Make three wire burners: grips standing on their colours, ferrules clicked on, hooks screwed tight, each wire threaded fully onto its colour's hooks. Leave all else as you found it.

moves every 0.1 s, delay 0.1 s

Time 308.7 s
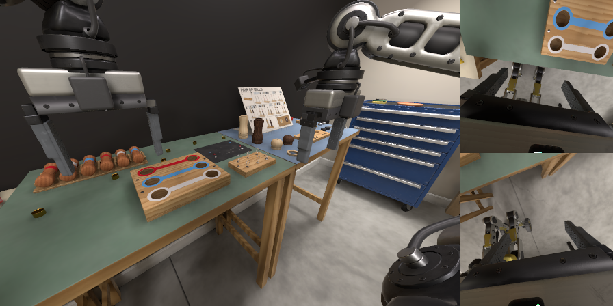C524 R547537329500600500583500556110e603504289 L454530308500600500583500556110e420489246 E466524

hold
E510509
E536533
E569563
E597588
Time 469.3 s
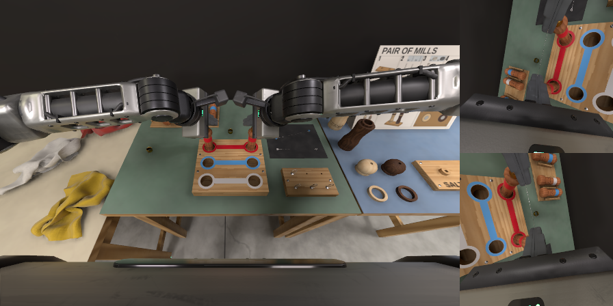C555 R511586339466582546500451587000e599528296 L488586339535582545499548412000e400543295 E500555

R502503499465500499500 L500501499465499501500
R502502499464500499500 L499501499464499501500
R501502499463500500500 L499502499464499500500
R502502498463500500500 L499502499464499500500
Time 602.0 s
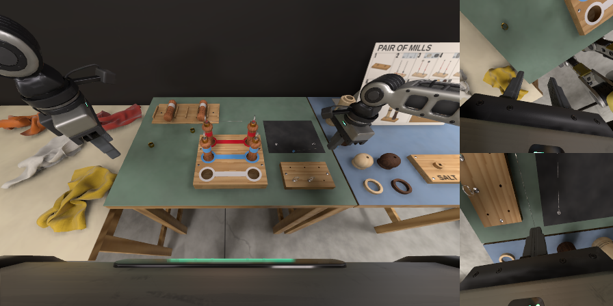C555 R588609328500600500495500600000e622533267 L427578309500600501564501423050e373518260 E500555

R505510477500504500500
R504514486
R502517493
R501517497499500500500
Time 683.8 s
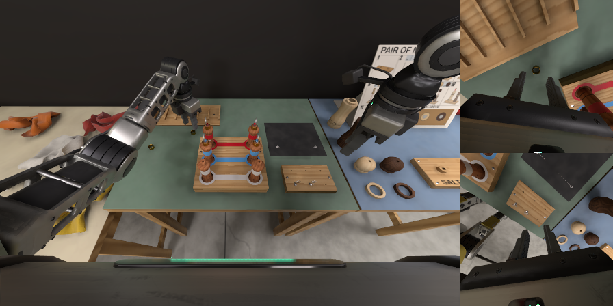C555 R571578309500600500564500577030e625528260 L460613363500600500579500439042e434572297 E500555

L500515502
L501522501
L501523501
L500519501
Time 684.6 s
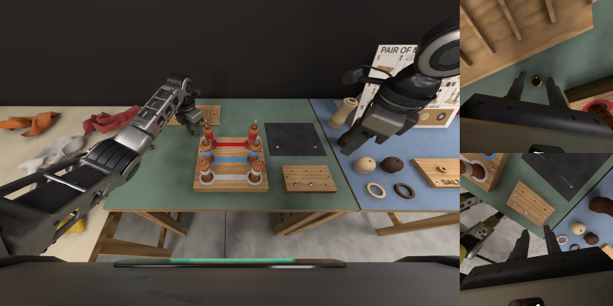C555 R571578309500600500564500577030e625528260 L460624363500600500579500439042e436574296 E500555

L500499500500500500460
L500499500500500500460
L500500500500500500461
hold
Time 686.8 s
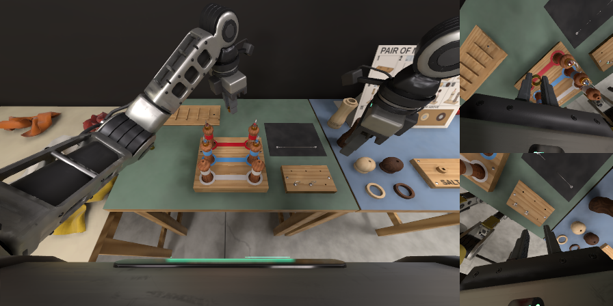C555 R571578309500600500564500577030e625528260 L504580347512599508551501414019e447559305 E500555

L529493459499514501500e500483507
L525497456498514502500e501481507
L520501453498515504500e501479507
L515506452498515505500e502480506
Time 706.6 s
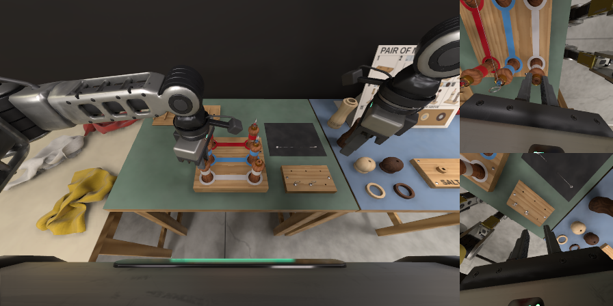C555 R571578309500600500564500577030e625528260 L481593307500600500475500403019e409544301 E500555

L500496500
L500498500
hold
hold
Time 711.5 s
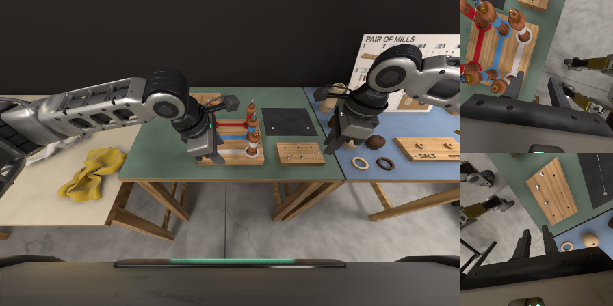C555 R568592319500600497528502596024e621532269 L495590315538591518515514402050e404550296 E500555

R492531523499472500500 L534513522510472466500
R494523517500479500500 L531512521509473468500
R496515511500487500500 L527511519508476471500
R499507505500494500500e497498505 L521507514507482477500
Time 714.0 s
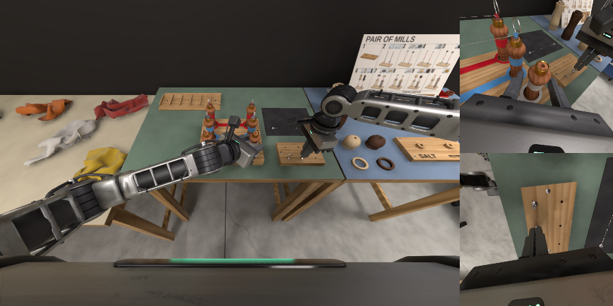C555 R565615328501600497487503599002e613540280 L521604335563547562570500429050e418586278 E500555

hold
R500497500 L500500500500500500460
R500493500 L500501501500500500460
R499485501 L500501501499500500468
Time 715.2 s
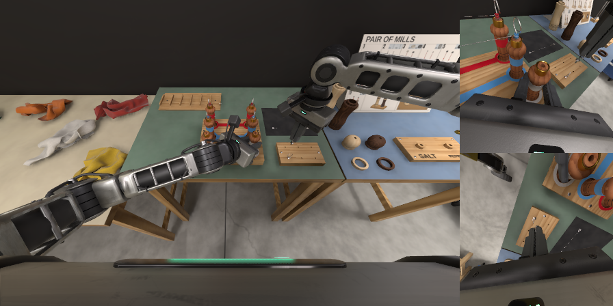C555 R545592330503600498426504568002e602532293 L521603335563547562570500429027e418585279 E500555

R456475505500455500500
R458479504500457500500
R461483504500461500500
R471490503500470501500
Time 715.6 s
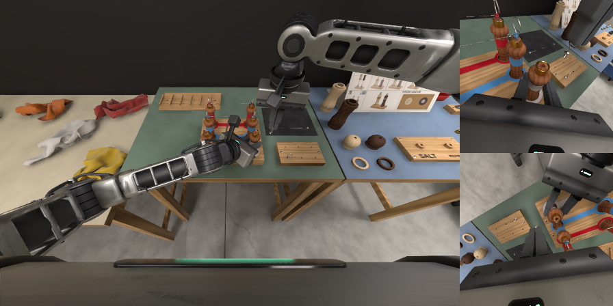C555 R528583332504600499401504516002e591528301 L521603335563547562570500429027e418586279 E500555

R481496503500480501500
R491500502500490500500 L500501500500500501500
R497500501500497500500
R500500500
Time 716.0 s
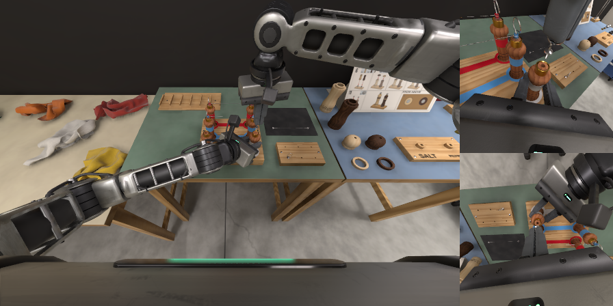C555 R519580333504600500401504483002e583527305 L521603335563547562570500429027e418585279 E500555

hold
hold
R500503500
R501506499
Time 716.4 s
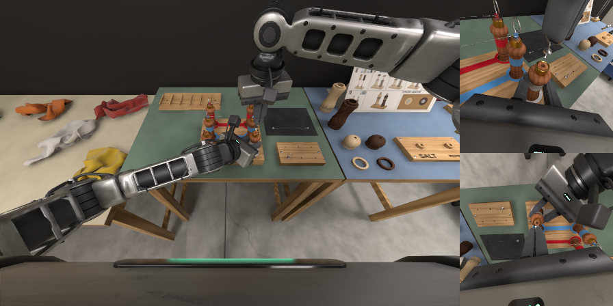C555 R519580333503600500401503483002e584527304 L521603335563547562570500429027e418585279 E500555

R501509499
R501509500
R500509500
R500509500
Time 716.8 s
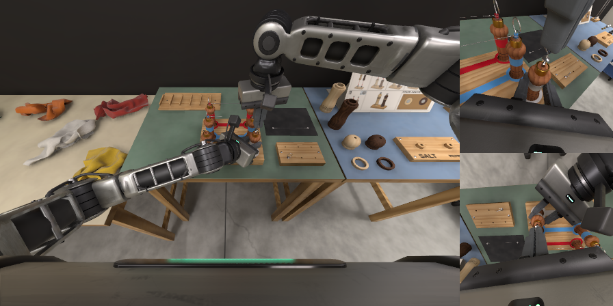C555 R520583333504600500401504484002e584529304 L521603335563547562570500429027e418585279 E500555

R500507500
R500504500
hold
hold
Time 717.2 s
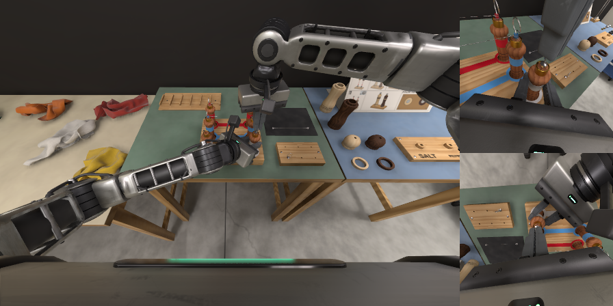C555 R519585333503600501401503484002e584530304 L521603335563547562570500429027e418586279 E500555

R500504500500525500500e498499501
R500504500500550500500e500499500
R500504500500560500500
R500504500500561500500
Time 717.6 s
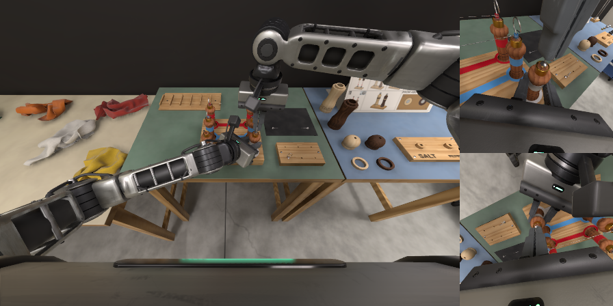C555 R519585333503600499408503539002e584530305 L521604335563547562570500429027e418586279 E500555

R500504500500561499500
R501504499500562500500e503500499
R501504500500562500500
R501504500499562500500
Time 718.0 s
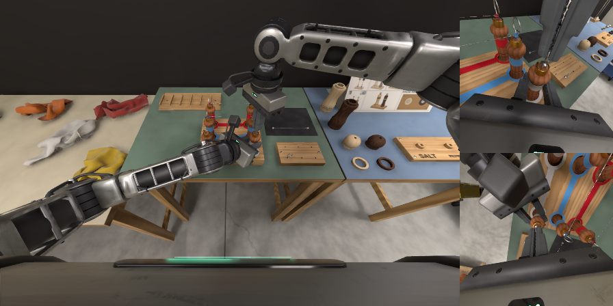C555 R519585333500600497473503596002e585530304 L521603335563547562570500429027e418585279 E500555

R500504500499562499500
R500504500499562499500
R500504500500561500500e502501499
R501504500500561500500e504500498
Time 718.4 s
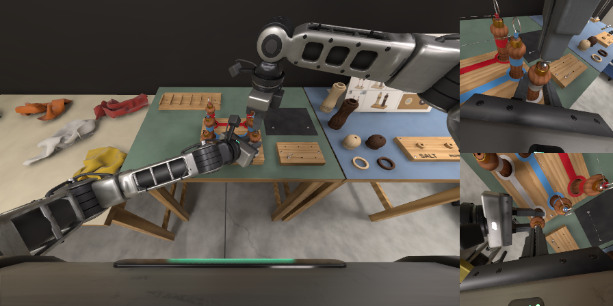C555 R519585333498600497549504587002e585531304 L521603335563547562570500429027e418586279 E500555

R501504499499562500500e502500499
R501504500499558500525e502502499
R501503499499537500500e500501500
R500499500500510500500
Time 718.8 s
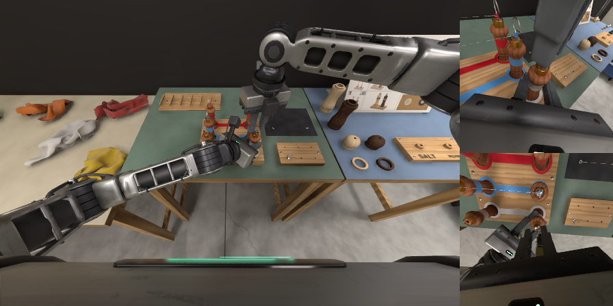C555 R519587333496600499598504519027e587532303 L521604335563547562570500429027e418586279 E500555

R500497500500477500500
R500499500500452499500
R500500500501441498500
R500500500501440499500e496497502
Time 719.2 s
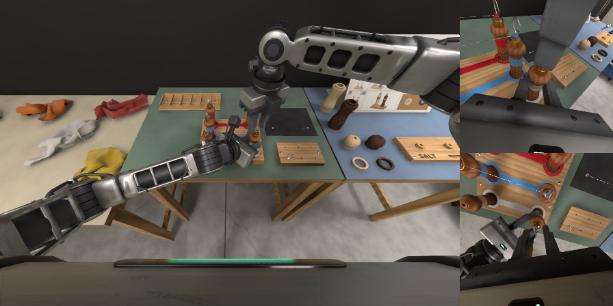C555 R519586333498600499573502568027e586532304 L521604335563547562570500429027e418586279 E500555

R500500500501439499500
R501500501502439499500
R500500501502439500500
R500500501501439500500e501496500
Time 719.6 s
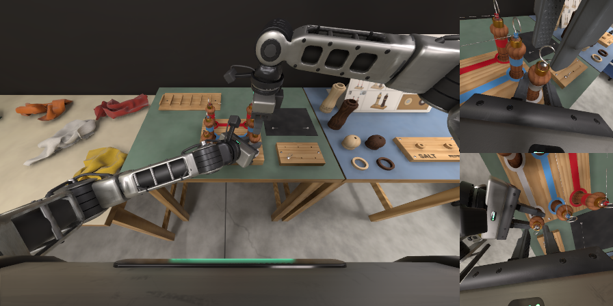C555 R519586333500600500493500600027e585531304 L521604335563547562570500429027e418586279 E500555

R500500500501439500500
R500500500502439501500
R500500500501440501500
R500500500501439501500
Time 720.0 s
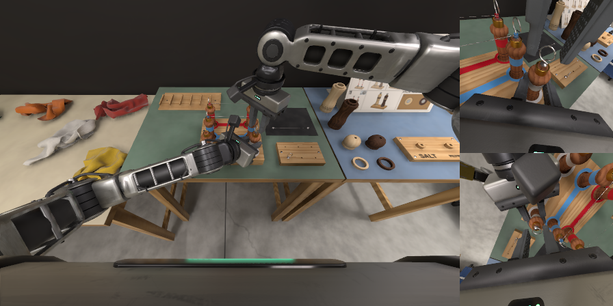C555 R519585333498600501418498557027e586531303 L521603335563547562570500429027e418585279 E500555

R499500500501439501500e502500499
R499501500500443501474
R500501500500464501500
hold
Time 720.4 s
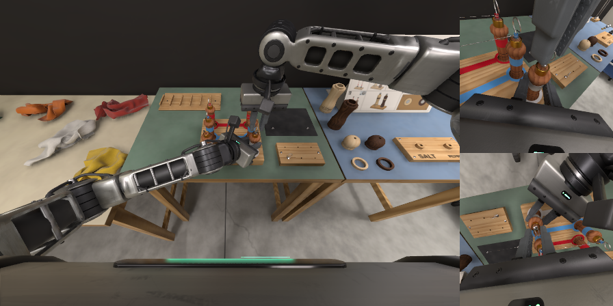C555 R519586333496600500401496485002e587531303 L521604335563547562570500429027e418586279 E500555

R500500500500498500500
R500500500500504500500
R500502501500525500500e500499500
R500503501500548500500
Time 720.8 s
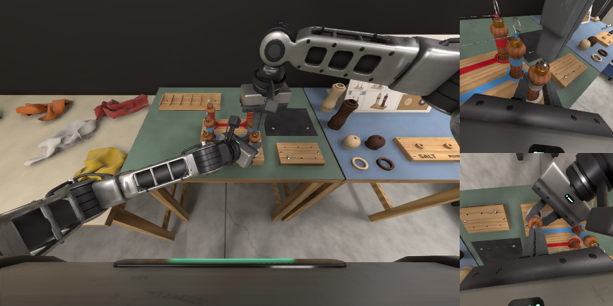C555 R519586333496600500401496490002e587532303 L521604335563547562570500429027e418586278 E500555

R501503501500559500500
R501503501500561500500e500500500
R502503501500562500500
R502503501500562500500
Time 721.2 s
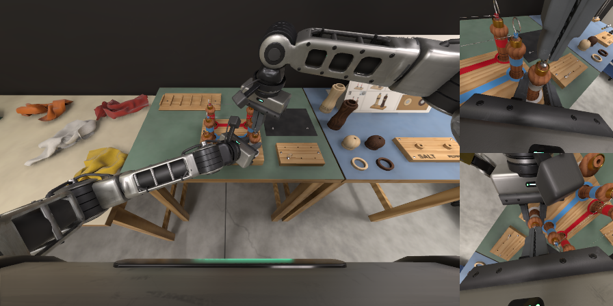C555 R519586333497600504434495575002e587532303 L521604335563547562570500429027e418586279 E500555

R502503500499562500500e496500502
R502503500499561500500
R502503500499561500500
R502503499499562499500
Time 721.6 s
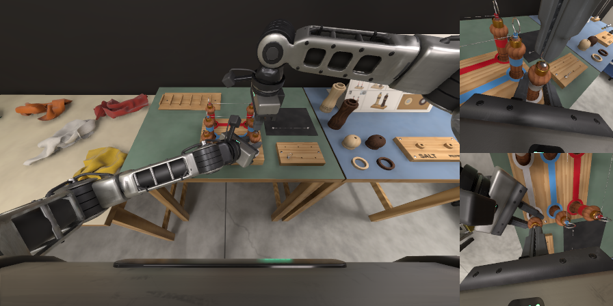C555 R519585333499600504506496600002e586531303 L521603335563547562570501429027e418585279 E500555

R501503499499562499500e496499502
R501503499499562500500
R501503498499562500500
R501503498499557500525
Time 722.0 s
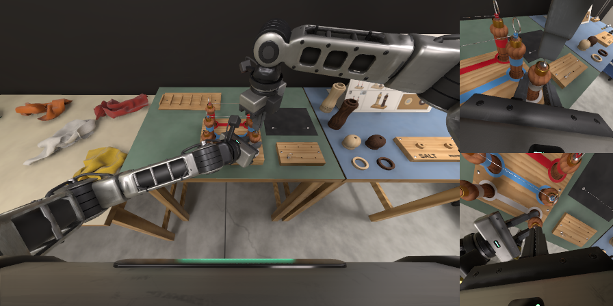C555 R519585333503600502588496547002e584531304 L521603335563547562570501429027e418586279 E500555

R501502498500536500500
R500499500500514500500
hold
hold
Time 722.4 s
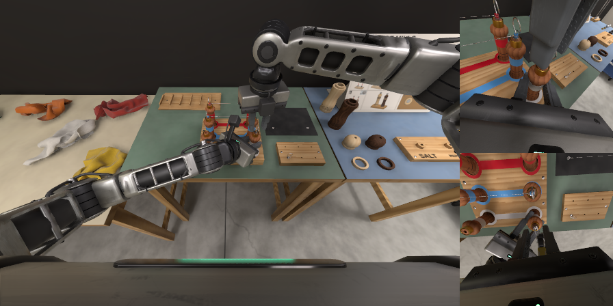C555 R519586333504600501599496516027e584532304 L521603335563547562570500429027e418585279 E500555

hold
R500500500500475500500e503495499
R500500500500450501500
R500500500499440501500
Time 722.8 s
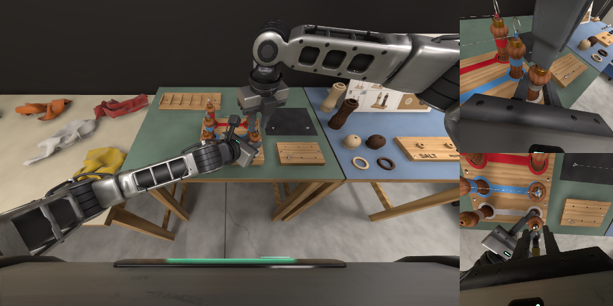C555 R519585333503600502592496540027e584531304 L521603335563547562570500429027e418585279 E500555

R500500501499440501500
R500500500499439501500
R500500500498439500500e500498500
R499500500498439499500
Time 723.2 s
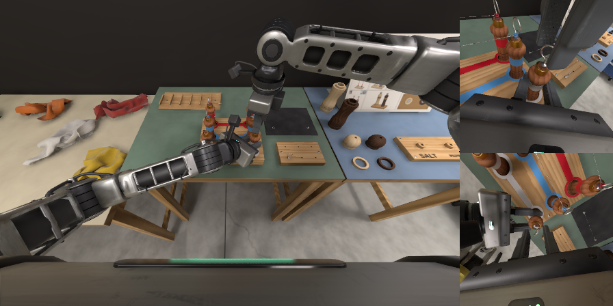C555 R519585333500600501515499599027e586531304 L521603335563547562570500429027e418585279 E500555

R499500500499439500500
R500501499499439500500
R501501500499439499500e498497501
R500500500499439498500
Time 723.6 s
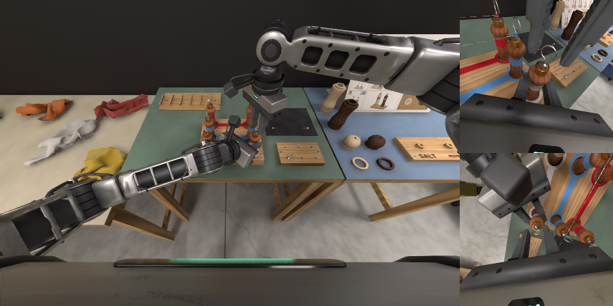C555 R519586333501600499432501573027e585531304 L521604335563547562570500429027e418586279 E500555

R500500501499439498500
R501500501500439499500
R501500500500443499474e501496500
R500500500500464499500
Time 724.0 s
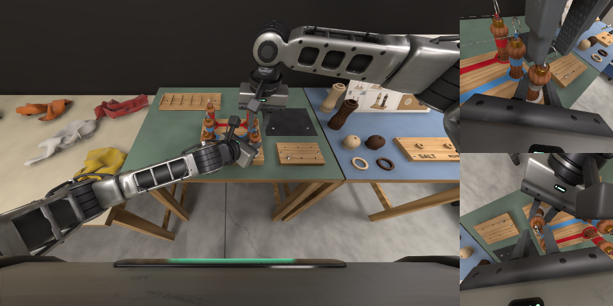C555 R520586333503600500400503504027e584531304 L521604335563547562570500429027e418586278 E500555

hold
hold
R500500500500504500500
R500501500500525500500
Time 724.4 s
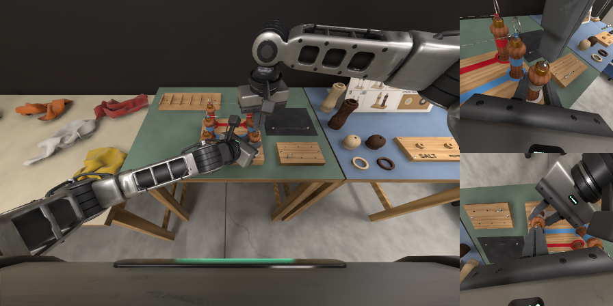C555 R519586333504600501401504485002e584530304 L521603335563547562570500429027e418585279 E500555

R500503500500548500500
R500503500500559501500
R500503500500561501500e500501500
R500503500500561500500
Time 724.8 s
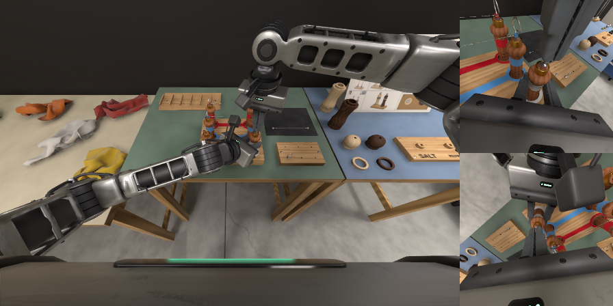C555 R519586332503600498419503559002e584531305 L521604335563547562570500429027e418585279 E500555

R500503500500561500500
R500503500500561500500
R501503500500561500500e502502499
R501503500500561500500
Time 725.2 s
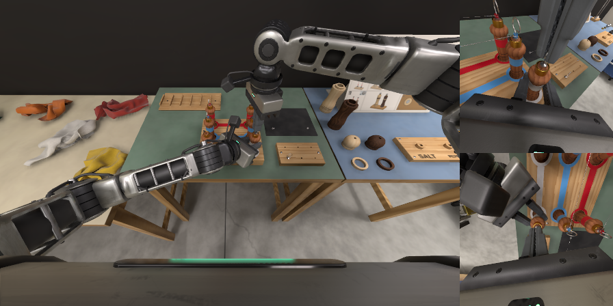C555 R519586332500600497496503600002e584532304 L521604335563547562570501429027e418586279 E500555

R501503500500561500500
R501503500499561500500e505500498
R501503500499561500500
R501503500500561500500
